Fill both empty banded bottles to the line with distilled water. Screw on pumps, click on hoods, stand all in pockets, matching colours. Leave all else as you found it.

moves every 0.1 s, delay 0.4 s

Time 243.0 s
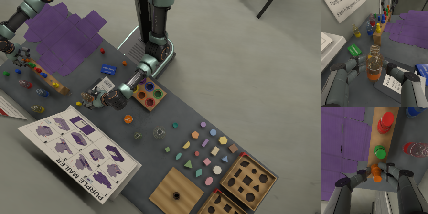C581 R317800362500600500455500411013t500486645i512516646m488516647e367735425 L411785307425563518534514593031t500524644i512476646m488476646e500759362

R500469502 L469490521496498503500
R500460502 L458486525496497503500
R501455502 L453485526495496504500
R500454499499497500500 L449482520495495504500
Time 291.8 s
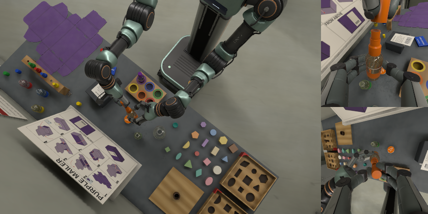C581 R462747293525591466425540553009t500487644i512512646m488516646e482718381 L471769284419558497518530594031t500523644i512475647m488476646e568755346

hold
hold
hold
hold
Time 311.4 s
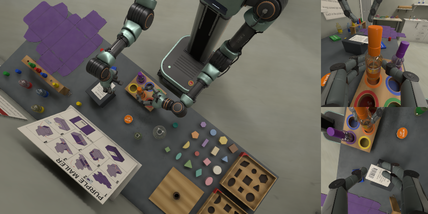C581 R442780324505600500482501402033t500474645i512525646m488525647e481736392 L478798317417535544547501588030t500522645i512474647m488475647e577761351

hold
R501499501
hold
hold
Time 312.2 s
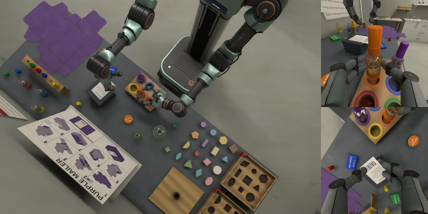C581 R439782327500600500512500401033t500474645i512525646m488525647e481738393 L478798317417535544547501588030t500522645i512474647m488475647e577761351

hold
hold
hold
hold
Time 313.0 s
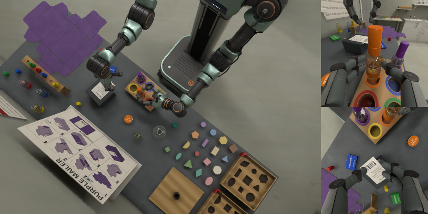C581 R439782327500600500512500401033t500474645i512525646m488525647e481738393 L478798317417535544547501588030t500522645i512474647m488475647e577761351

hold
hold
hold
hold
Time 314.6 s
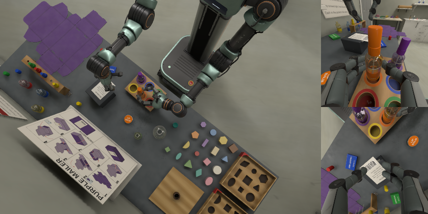C581 R439782327500600500512500401033t500474645i512525646m488525647e481738393 L478801317417535544547501588030t500522645i512474647m488475647e577761351

L501505501
L501505501
L501505501
L501504501
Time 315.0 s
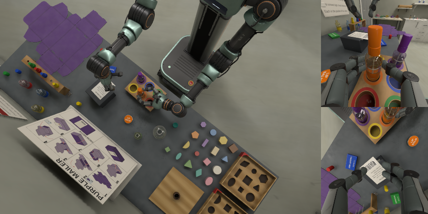C581 R439782327500600500512500401033t500474645i512525646m488525647e481738393 L479804317417535544547502588030t500522645i512474647m488475647e577760350

L501504501
L500504501
L500505501
L500505501
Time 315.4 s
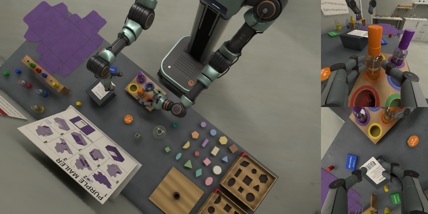C581 R439782327500600500512500401033t500474645i512525646m488525647e481738393 L479806317417535544547501588030t500522645i512474647m488475647e576760349

L501505501
L501504501
L502505501
L501498501
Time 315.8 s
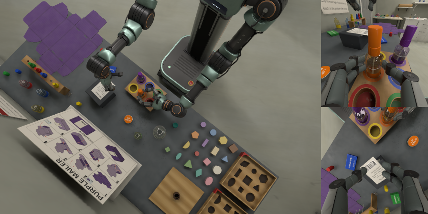C581 R439782327500600500512500401033t500474645i512525646m488525647e481738393 L478809317417535544547501588030t500522645i512474647m488475647e575759348

hold
hold
hold
hold
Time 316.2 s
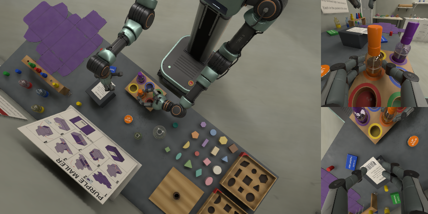C581 R439782327500600500512500401033t500474645i512525646m488525647e481738393 L479810317417535544547502588030t500522645i512474647m488475647e575759347

hold
hold
hold
hold
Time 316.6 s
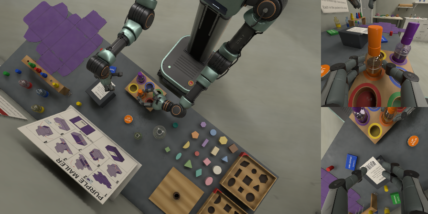C581 R439782327500600500512500401033t500474645i512525646m488525647e481738393 L478810317417535544547501588030t500522645i512474647m488475647e575759348

hold
hold
hold
hold
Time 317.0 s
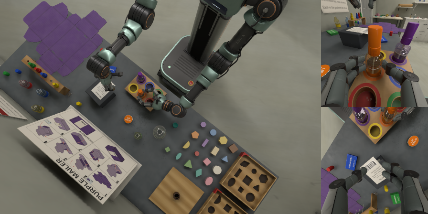C581 R439782327500600500512500401033t500474645i512525646m488525647e481738393 L478810317417535544547501588030t500522645i512474647m488475647e575759348

hold
hold
hold
hold
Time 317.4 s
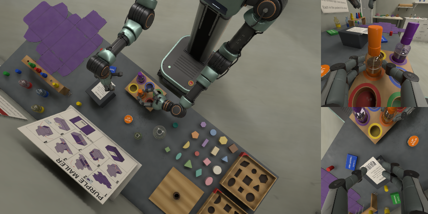C581 R439782327500600500512500401033t500474645i512525646m488525647e481738393 L478810317417535544547501588030t500522645i512474647m488475647e575759348

hold
hold
hold
hold
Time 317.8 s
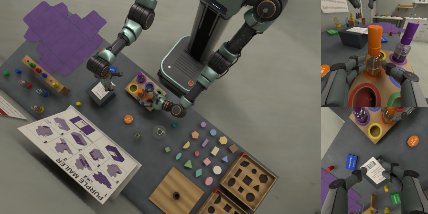C581 R439782327500600500512500401033t500474645i512525646m488525647e481738393 L478810317417535544547501588030t500522645i512474647m488475647e575759348

hold
hold
hold
hold
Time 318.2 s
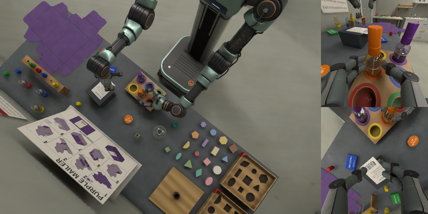C581 R439782327500600500512500401033t500474645i512525646m488525647e481738393 L478810317417535544547501588030t500522645i512474647m488475647e575759348

hold
hold
hold
hold
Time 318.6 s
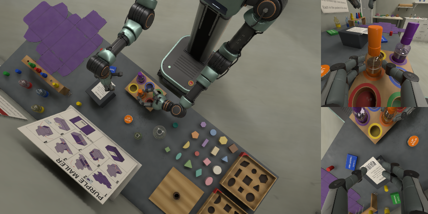C581 R439782327500600500512500401033t500474645i512525646m488525647e481738393 L478810317417535544547501588030t500522645i512474647m488475647e575759348

hold
hold
hold
hold
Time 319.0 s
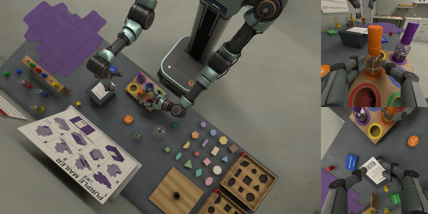C581 R439782327500600500512500401033t500474645i512525646m488525647e481738393 L478810317417535544547501588030t500522645i512474647m488475647e575759348

hold
hold
hold
hold
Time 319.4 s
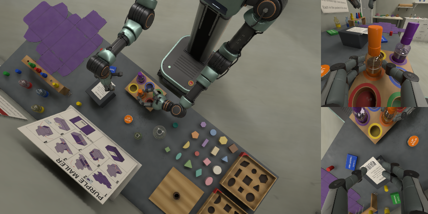C581 R439782327500600500512500401033t500474645i512525646m488525647e481738393 L478810317417535544547501588030t500522645i512474647m488475647e575759348

hold
hold
hold
hold
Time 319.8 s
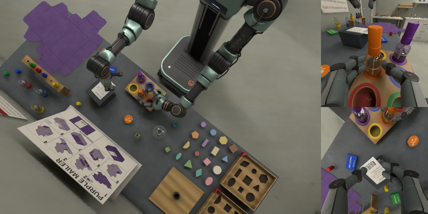C581 R439782327500600500512500401033t500474645i512525646m488525647e481738393 L478810317417535544547501588030t500522645i512474647m488475647e575759348

hold
hold
hold
hold
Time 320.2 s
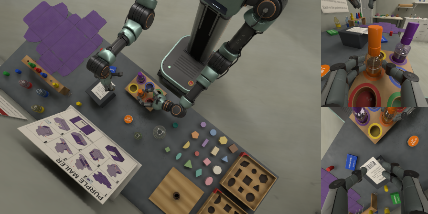C581 R439782327500600500512500401033t500474645i512525646m488525647e481738393 L478810317417535544547501588030t500522645i512474647m488475647e575759348

hold
hold
hold
hold
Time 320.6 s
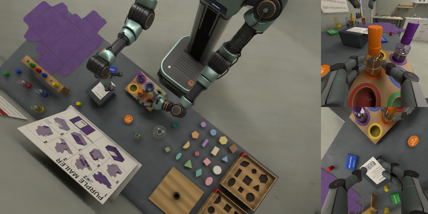C581 R439782327500600500512500401033t500474645i512525646m488525647e481738393 L478810317417535544547501588030t500522645i512474647m488475647e575759348

hold
hold
hold
hold
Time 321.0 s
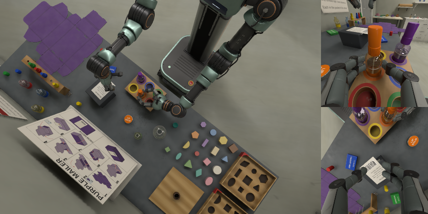C581 R439782327500600500512500401033t500474645i512525646m488525647e481738393 L478810317417535544547501588030t500522645i512474647m488475647e575759348

hold
hold
hold
hold
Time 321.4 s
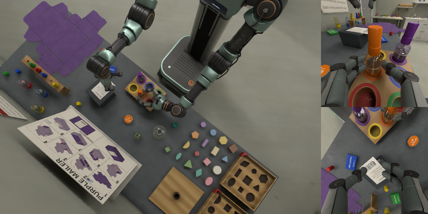C581 R439782327500600500512500401033t500474645i512525646m488525647e481738393 L478810317417535544547501588030t500522645i512474647m488475647e575759348

hold
hold
hold
hold
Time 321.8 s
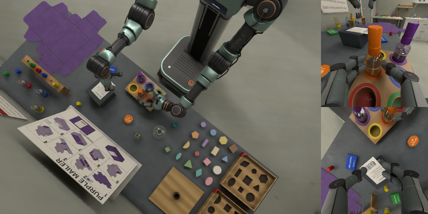C581 R439782327500600500512500401033t500474645i512525646m488525647e481738393 L478810317417535544547501588030t500522645i512474647m488475647e575759348

L501499502t500472487m500526491
Lt500481492i500519494m500518494
Lt500498499i500505498m500504499
Lt500509501i500496500m500495500
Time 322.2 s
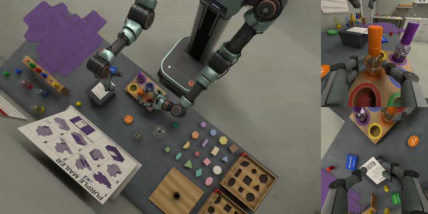C581 R439782327500600500512500401033t500474645i512525646m488525647e481738393 L478810317417535544547501588030t500522645i512474647m488475647e575759348

Lt500509501i500494500m500493500
L502498501t500509501i500494500m500493500
L504495499t500504500i500497500m500496500
L507490498t500501500m500499500
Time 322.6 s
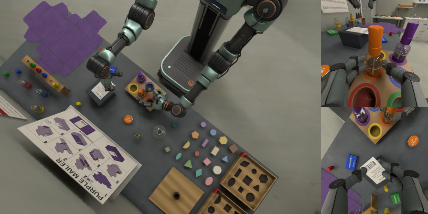C581 R439782327500600500512500401033t500474645i512525646m488525647e481738393 L478810317417535544547502588035t500526645i512474647m488474647e575759348

L511484495t500499500
L515478493t500503500i500496500m500497500
L521471491500499499500
L524466492499499498500m500497500
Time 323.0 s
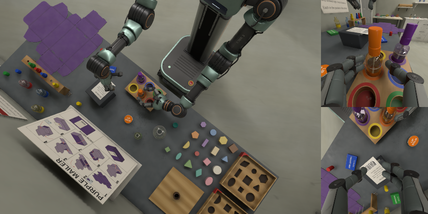C581 R439782327500600500512500401033t500474645i512525646m488525647e481738393 L479809317417535544547501588048t500533646i512469647m488468647e576759348

L527466498495497495500
L526470506492495492500
L525471512490494490500
L524470515489494490500
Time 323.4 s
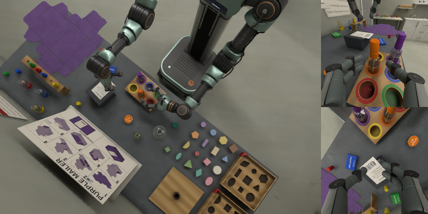C581 R439782327500600500512500401033t500474645i512525646m488525647e481738393 L487797313417537542546501589053t500536646i512465647m488466647e584763351

L522471516489493490500
L520475514490493491500
L516481510493495494500
L511487506496497496500
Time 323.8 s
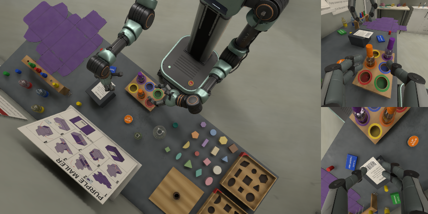C581 R439782327500600500512501401033t500474645i512525646m488525647e481738393 L497787315420550532541506591054t500536646i512465647m488465647e591767358

L505493503
hold
hold
hold
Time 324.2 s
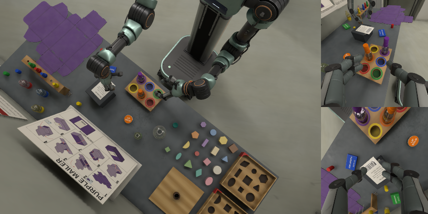C581 R439782327500600500512500401033t500474645i512525646m488525647e481738393 L505778320424563518533514593054t500536646i512465647m488465647e594769369

hold
hold
L501499501
B503497500
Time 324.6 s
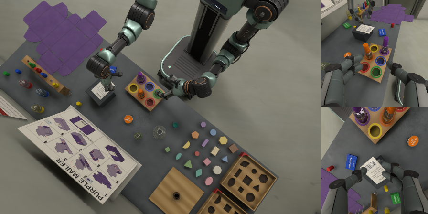C581 R439782327500600500512500401033t500474645i512525646m488525647e481738393 L505778320425563518533513593054t500536646i512465647m488465647e594769369

B508491500
B515482500
B522475500
B529467499
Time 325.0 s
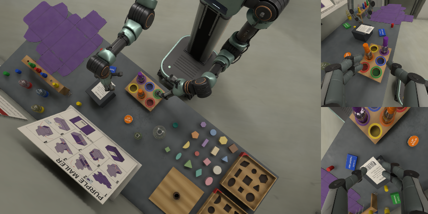C581 R439782327500600500512500401033t500474645i512525646m488525647e481738393 L505778320425563518533514593054t500536646i512465647m488465647e594769369

B534462499
B538456499
B542452500
B545449499
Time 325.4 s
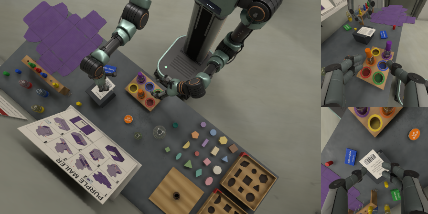C581 R426782326499600500512500401033t500474645i512525646m488525647e468737392 L493778319424563518533514593054t500536646i512465647m488465647e581769368

B548446499
B547447499
B548445499
B546447499
